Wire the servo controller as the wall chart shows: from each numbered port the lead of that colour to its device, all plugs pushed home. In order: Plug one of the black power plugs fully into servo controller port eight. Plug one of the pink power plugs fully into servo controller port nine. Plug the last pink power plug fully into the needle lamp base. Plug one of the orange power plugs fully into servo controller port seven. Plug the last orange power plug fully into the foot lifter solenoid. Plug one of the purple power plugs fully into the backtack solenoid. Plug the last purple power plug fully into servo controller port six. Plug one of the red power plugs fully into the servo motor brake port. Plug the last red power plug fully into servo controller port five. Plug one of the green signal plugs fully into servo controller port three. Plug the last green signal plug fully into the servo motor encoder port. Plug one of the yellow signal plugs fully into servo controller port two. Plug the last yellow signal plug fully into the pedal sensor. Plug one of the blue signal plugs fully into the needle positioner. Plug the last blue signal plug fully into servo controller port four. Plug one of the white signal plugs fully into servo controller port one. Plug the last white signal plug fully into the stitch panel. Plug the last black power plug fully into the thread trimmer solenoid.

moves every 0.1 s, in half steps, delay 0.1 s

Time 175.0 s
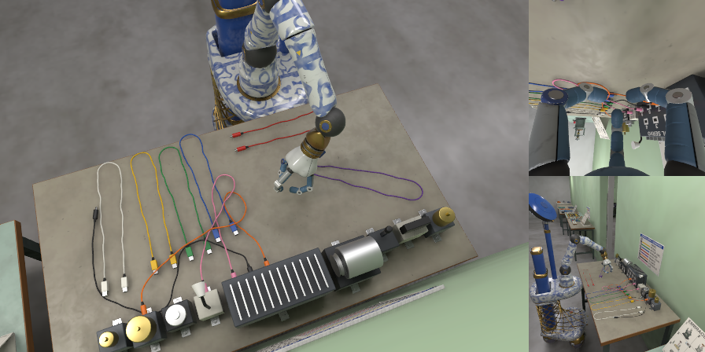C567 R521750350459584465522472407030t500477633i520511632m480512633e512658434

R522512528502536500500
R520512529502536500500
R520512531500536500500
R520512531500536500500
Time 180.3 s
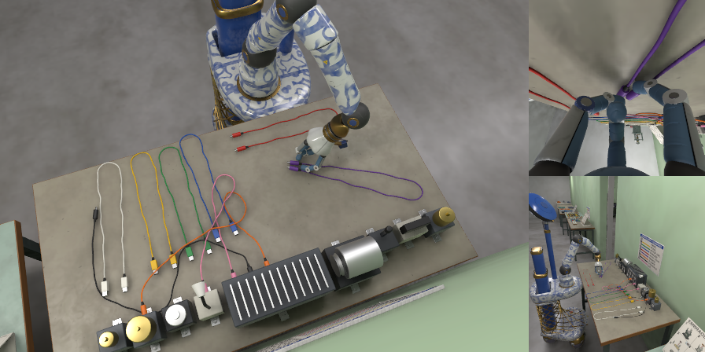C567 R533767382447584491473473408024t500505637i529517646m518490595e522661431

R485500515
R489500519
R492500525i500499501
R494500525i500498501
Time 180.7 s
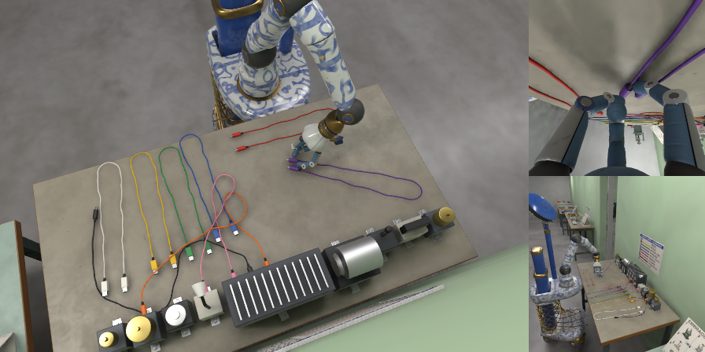C567 R530767385447584490473473408024t500505637i529518646m518490595e520659434

R494498525
R495492516i500497501
R498482506i501497501
R500470500i500499500
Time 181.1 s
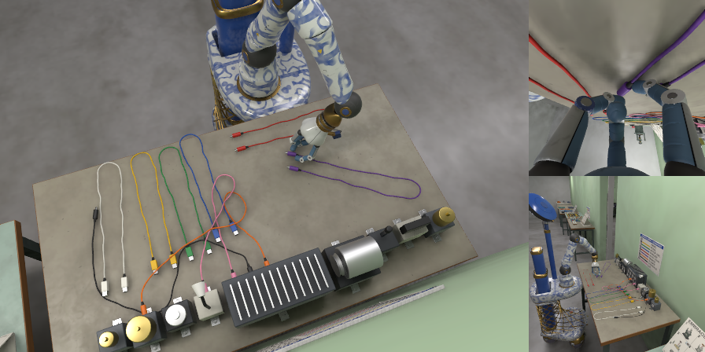C567 R529766390447584490473473408023t500505637i529516647m518490595e519658438

R500462498i500501499
R498474500i500502499
R500490500
Ri500501500
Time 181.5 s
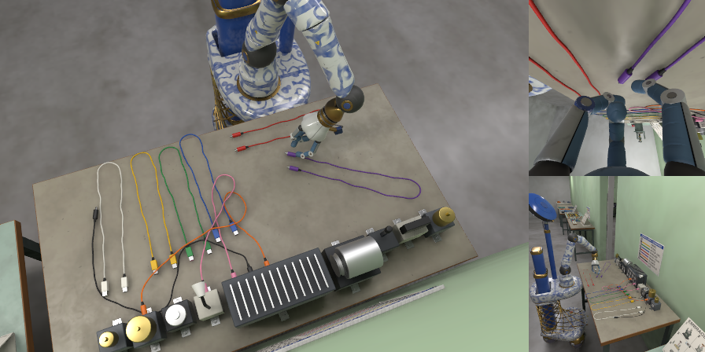C567 R529760390447585490473473408023t500505637i529516647m518490595e516656441

hold
R500500498t500491499i485492488m491505518
R501498488500508500500t500477496i488493486m468518536
R502496476500516500500t500476496i495497488m465520532
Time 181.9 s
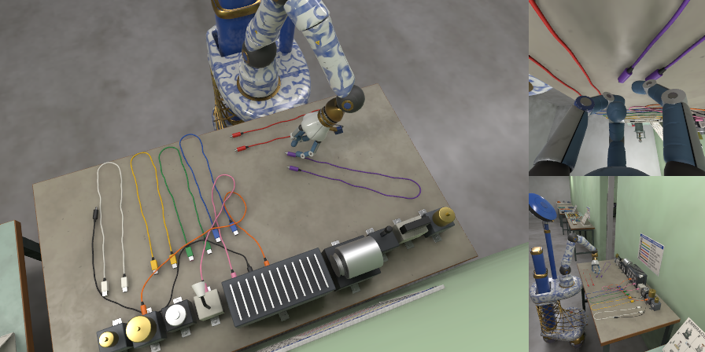C567 R529760390447584491473473408018t500502636i525515644m516490599e517656441

R505500460500526500500t500482497m471517519
R506508451500532500500t500492499m485509507
R508516447500534500500t500497500i501501500e519532432
R508518449500534500500
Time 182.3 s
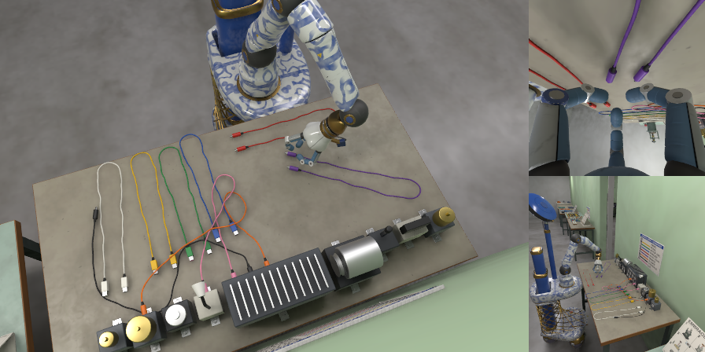C567 R530760382446584500457473414028t500478632i520511632m482510631e520660432

R505518460500526500500
R504518474500516500500
R501510488
R500504496498502500500
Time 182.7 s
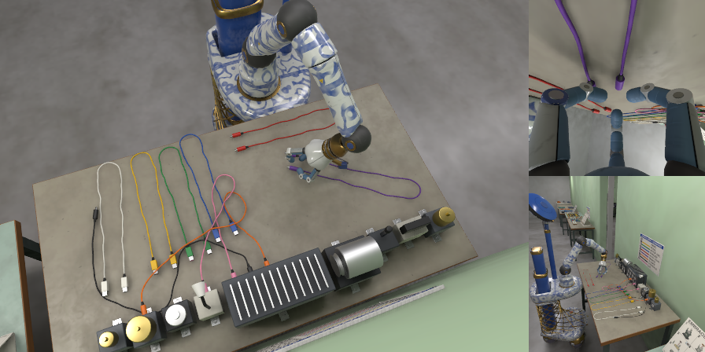C567 R532764374447584512441474423030t500477632i520512632m480511632e523666421

hold
hold
hold
hold
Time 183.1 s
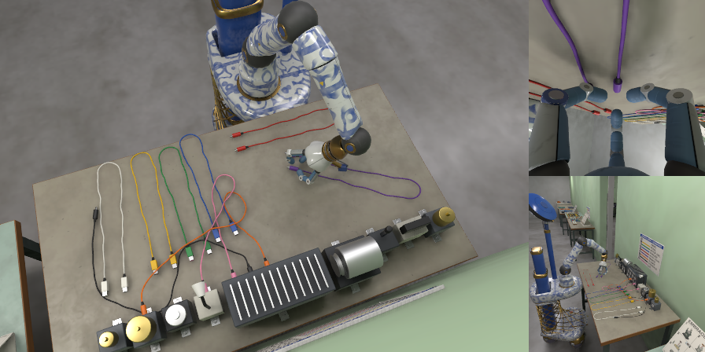C567 R532764374447584512441473424030t500477632i520512632m480511632e523667421

R502498500
hold
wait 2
Rm511494503
Rm515492497
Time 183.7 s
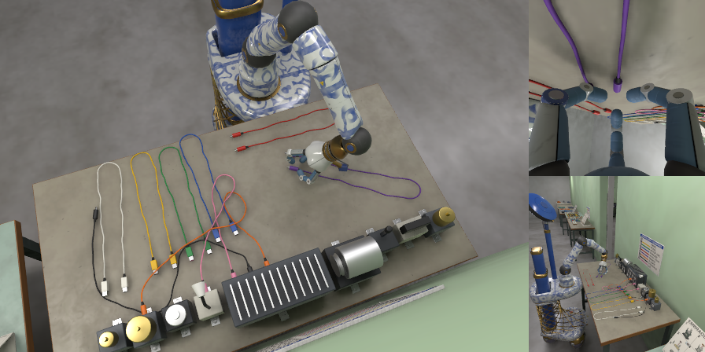C567 R532764374447584511441473424030t500477632i520512632m480511633e523667421

Rm519489485
Rm518489483
Rm516491481
Rm513493480
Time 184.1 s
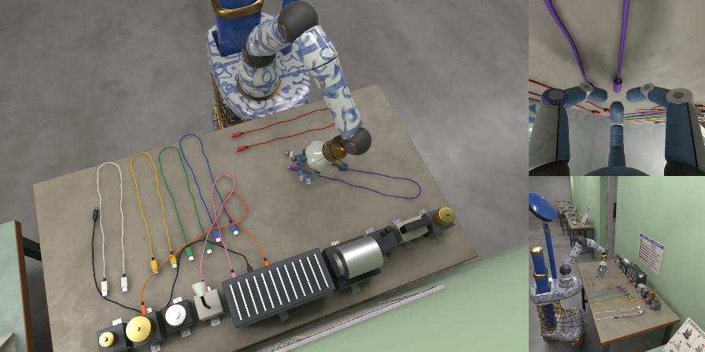C567 R532764374447584511441473424017t500477632i520512632m502499620e523667421

Rm511494481
Rm509495484
hold
hold
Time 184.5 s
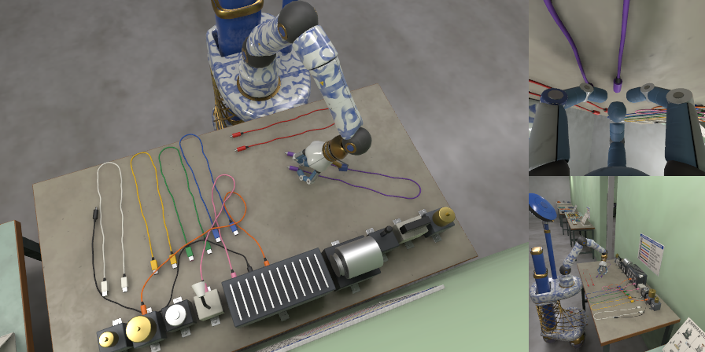C567 R532764374447584511441473424027t500477632i520512632m516491598e523667421

hold
R492506503
R486512505
R484520505
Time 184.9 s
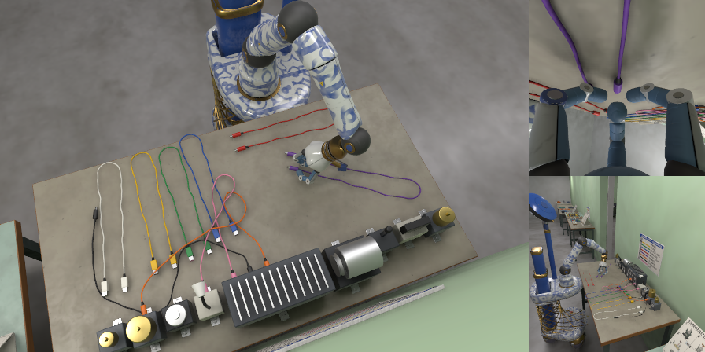C567 R531765374447584511441473424028t500477632i520512632m518490595e523666421

R490524503
R496522502
R498518500
R500510500
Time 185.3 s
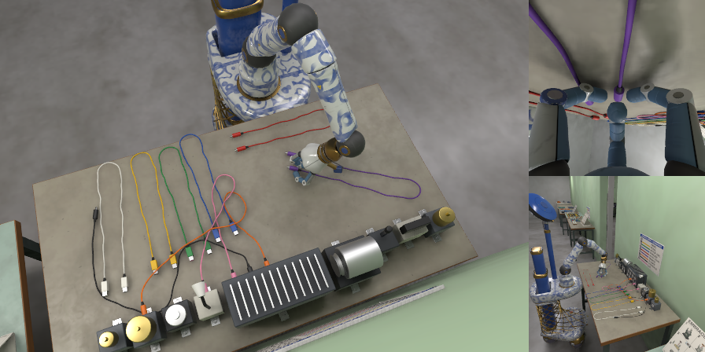C567 R529770375447584512441473424028t500477632i520512632m518490595e523667420

R500504500
hold
hold
Rt500511506i489493503
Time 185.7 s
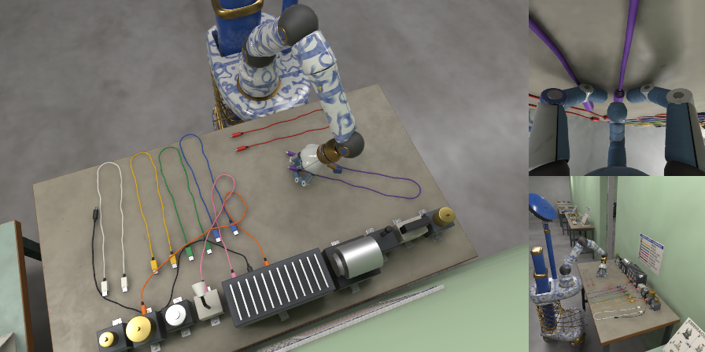C567 R529770375447584512441473424028t500477632i520512632m518490595e524668419

Rt500515508
Rt500511510i487492500
Rt500512508i486491496
Rt500515503i485487493
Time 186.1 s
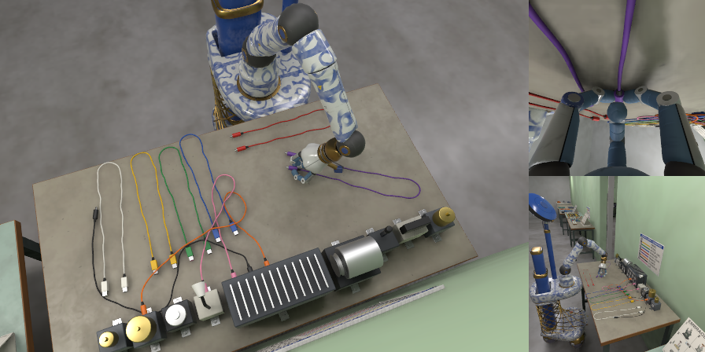C567 R530770375447584511441473424015t500490641i512511638m518490595e524667419

Rt500521495
Rt500519488i486483490
Rt500506494
Rt500491500
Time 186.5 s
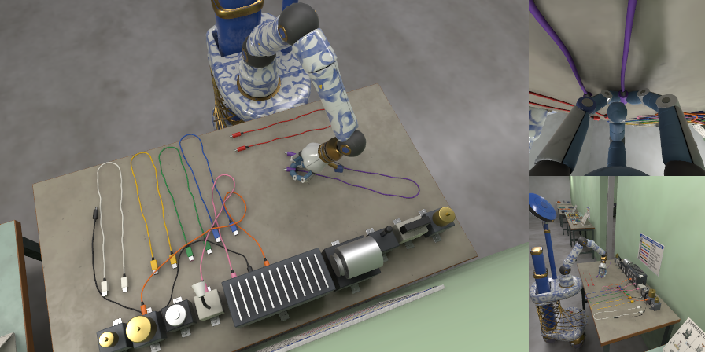C567 R530769375447584511441473424012t500499644i512517641m518490595e524667420

Rt500481502
Rt500481502
Rt500481500
Rt500501496i491488500
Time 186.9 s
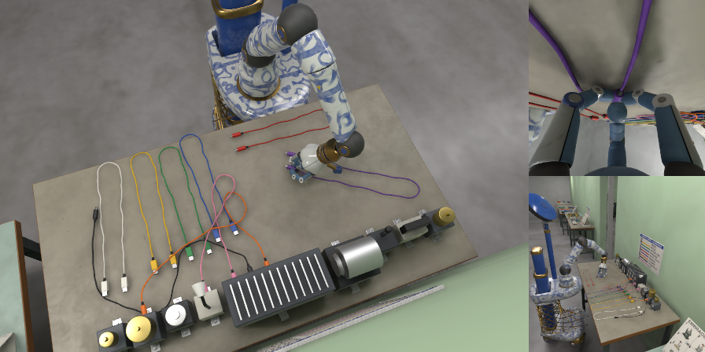C567 R529769374447584511441473424014t500486641i507509639m518490595e523667419

Rt500519489i484485485
Rt500522488i485482481
Rt500519489i487479482
Rt500516490i494475487
